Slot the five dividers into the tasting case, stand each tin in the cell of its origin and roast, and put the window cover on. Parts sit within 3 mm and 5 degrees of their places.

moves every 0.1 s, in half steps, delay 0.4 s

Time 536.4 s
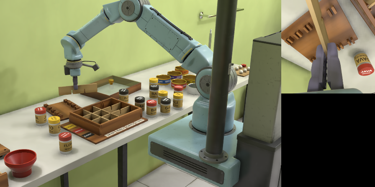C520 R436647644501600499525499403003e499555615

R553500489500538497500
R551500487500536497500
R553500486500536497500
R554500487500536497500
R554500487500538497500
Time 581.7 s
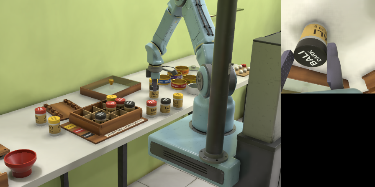C520 R522662684500600500505500400055e552546644

hold
hold
R500488500500500500490
R498466499500500500490
R495438491500500500490
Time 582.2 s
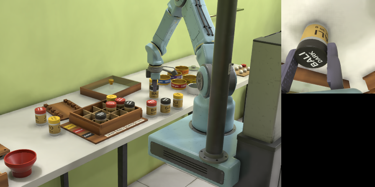C520 R522662684500600500505500400045e552546644

R489416478
R477416458
R462434436
R453460421
R448480415
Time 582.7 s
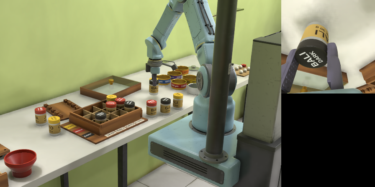C520 R521652683500600500505500400043e553542640

R446494411
R446500408
R446500408
R447500409
R446500408
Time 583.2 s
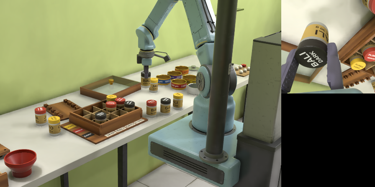C520 R509640663500600500505500400043e549528625

R445500409
R446500411
R447500409
R447500409
R446500408
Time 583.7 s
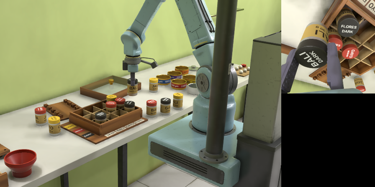C520 R495640637500600500506500400043e539524613

R451504417
R460514432
R472524455
R483528476500500500500
R495524491
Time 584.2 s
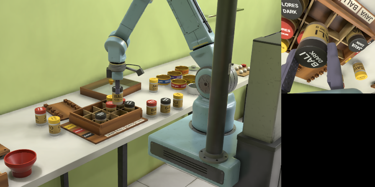C520 R480640612500600500506500400043e528522601

hold
hold
hold
R502518501
R502536501
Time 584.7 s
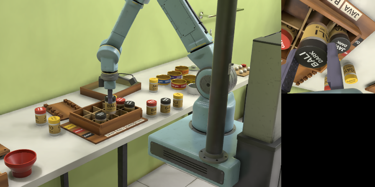C520 R475646603500600500505500400043e519525597

R499552502
R500558500
R500548500
R500528500500500500511
R500512500
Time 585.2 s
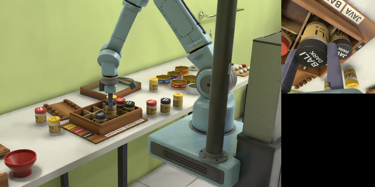C520 R475651603500600500506500400043e516528598

hold
hold
R500496500
R501480496
R496462492
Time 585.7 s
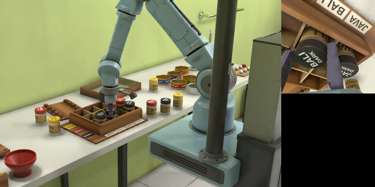C520 R475660603500600499506499400055e508534600

R477442487e532470489
R456434485e526474487
R429452479e498494483
R409478470500500500500e467518484
R398494467
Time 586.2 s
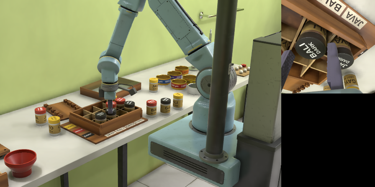C520 R474655602500600500506500400055e511531598

R398498467
R397502469
R397504469
R412510473
R432518479
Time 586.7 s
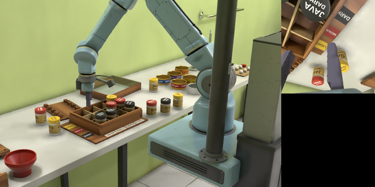C520 R452645595500600500505500400055e508532594

R459526487
R482528493
R496518499
hold
hold
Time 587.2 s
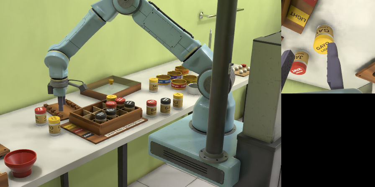C520 R429648587500600500506500400055e493545589

hold
R485510496
R472520490
R472538490
R479546494
R489540501
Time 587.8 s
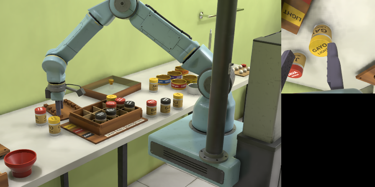C520 R428652587500600500505500400055e491548589

R496526505
R502512504
hold
hold
R500498500500500500489
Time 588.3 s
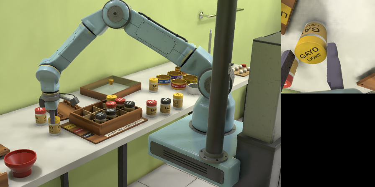C520 R422661585500600500505500400055e484557588

hold
hold
hold
R500496500500500500490
R502476501500500500490
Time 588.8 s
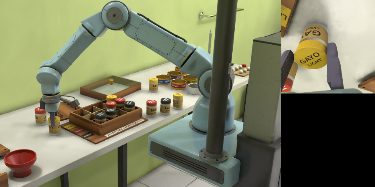C520 R422662586500600500505500400052e484558588

R503454505500500500490
R516432518
R531420535
R550434553
R563460566
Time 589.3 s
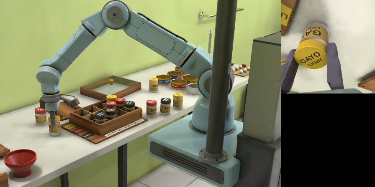C520 R422660586500600500505500400044e485556588

R568482575
R573492579
R572500576
R571500578
R573500579
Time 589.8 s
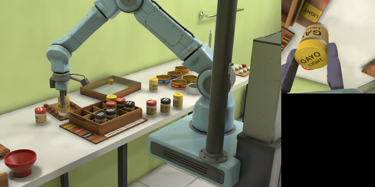C520 R432644597500600500505500400043e497542594

R571500578
R564500567
R553502555
R532512536
R516520518
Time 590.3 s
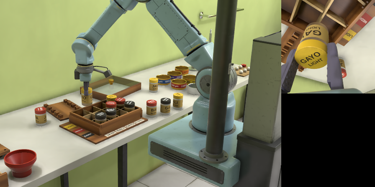C520 R452643619500600500506500400043e510536606

R505514507
hold
hold
hold
R501518498
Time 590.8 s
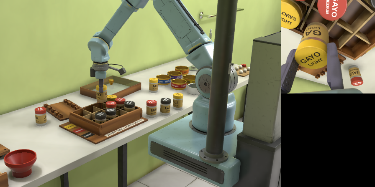C520 R464645632500600500506500400043e517535613

R501538498
R500556500
R500560500
R501548498
R501530498500500500512
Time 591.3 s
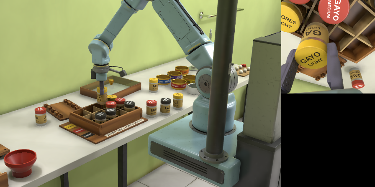C520 R464648632500600500506500400043e516536613

R500512500
R499504502
hold
R500498500
R501480496
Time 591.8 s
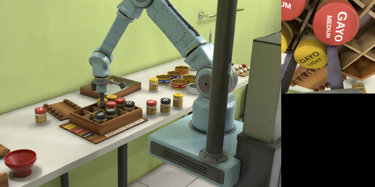C520 R464661632500600499506499400051e510543616

R504460495
R512440510
R525434530
R541452554
R556476574
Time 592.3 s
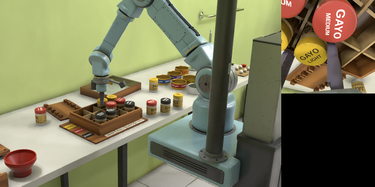C520 R464658631500600500506500400055e511542616

R563494584e555500544
R565498585
R569500586
R566500584
R565500585
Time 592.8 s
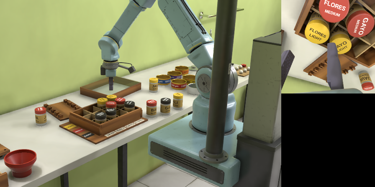C520 R475646645500600500506500400055e523535618

R566502584
R566500584
R566500587
R566500587
R565500585
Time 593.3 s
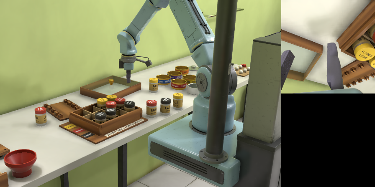C520 R493646669500600499506499400055e536537630

R566500584
R566502584
R556508574
R545516559
R526524534
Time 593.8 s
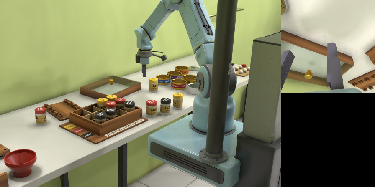C520 R511646693500600499506499400055e548543640

R512528514
R502518504
hold
R501500498
hold
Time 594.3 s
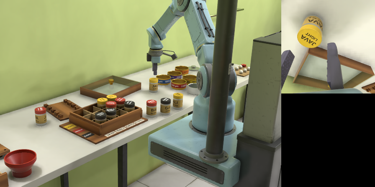C520 R523650708500600499506499400055e555552649

R500500500
hold
R497508503
R494520508
R492534509
R494542508
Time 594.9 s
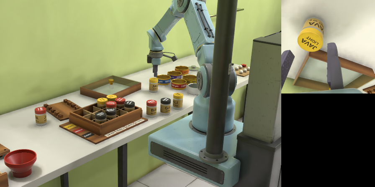C520 R523651709500600500505500400055e555554650

R497540507502500501500
R498528509
R501516506
hold
hold
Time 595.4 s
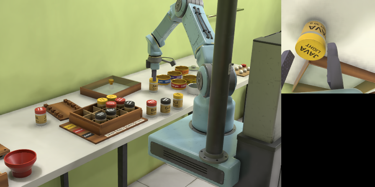C520 R522659710500600500505500400055e554559652

R500500500500500500488
hold
hold
hold
R498496499500500500490
R498478499500500500490
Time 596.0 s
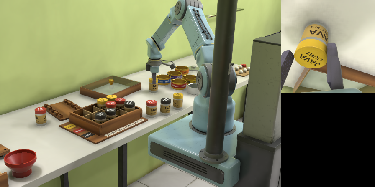C520 R522662711500600500505500400055e554562654

R497454497500500500490
R492428488
R480414474
R464424453
R450444437
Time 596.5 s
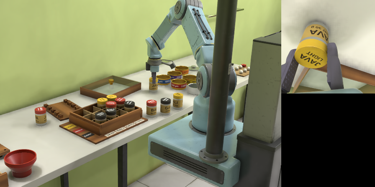C520 R522660711500600500505500400044e554561653

R442468425
R439488420e474466466
R436498417
R436500420
R436500417
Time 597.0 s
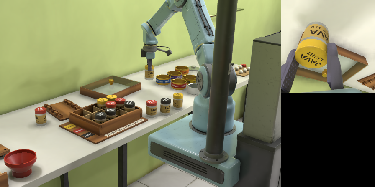C520 R514641701500600500505500400043e551546643

R436500417
R436500417
R437500419
R437500419
R436498417
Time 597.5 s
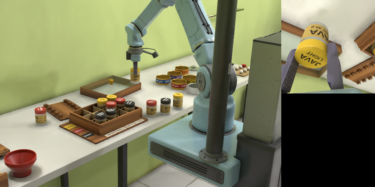C520 R497640679500600500505500400043e542538633

R437500419
R437500419
R436500420
R436500417
R437500419
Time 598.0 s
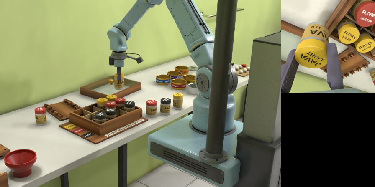C520 R479640656500600500505500400043e531534623

R436500417
R434500419
R437502421
R447510432
R459518446
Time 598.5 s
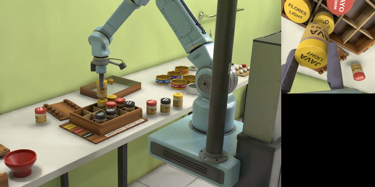C520 R462640633500600500505500400043e519533612

R475526470
R492528488
R498516499
R500504500
R500500500
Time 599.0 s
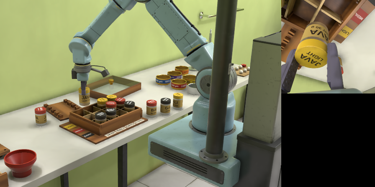C520 R447642613500600500506500400043e507537603

hold
R500502500
R500516500
R502536501
R502552501
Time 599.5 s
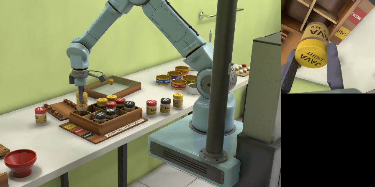C520 R445646611500600500505500400043e505539603

R501558498
R500548500
R500530500500500500511
R500514500
hold
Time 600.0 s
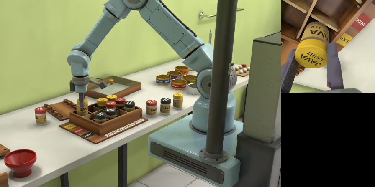C520 R446655611500600500506500400043e502543604

hold
R500496500
R498480496
R496462492
R481444492
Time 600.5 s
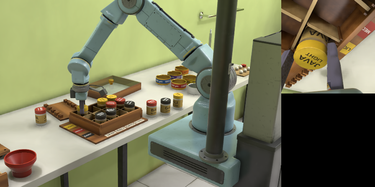C520 R446661611500600500506500400055e498547605

R457436496
R428452496
R407474494
R395494493
R397500494
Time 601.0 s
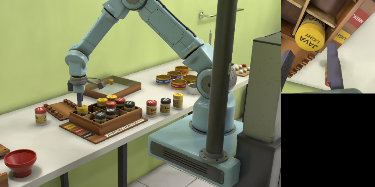C520 R442651610500600500506500400055e501543603

R411510495
R433520495
R458526497
R483528499
R496518502
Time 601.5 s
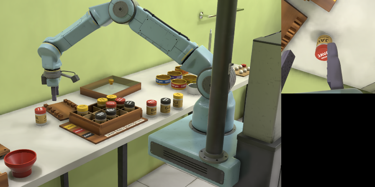C520 R417646608500600500506500400055e490554599

hold
hold
hold
R484510497
R470522496
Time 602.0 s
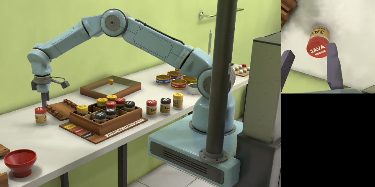C520 R409652608500600500505500400055e483566597

R470538496
R478546498
R487540503
R495526506
R501510506
hold
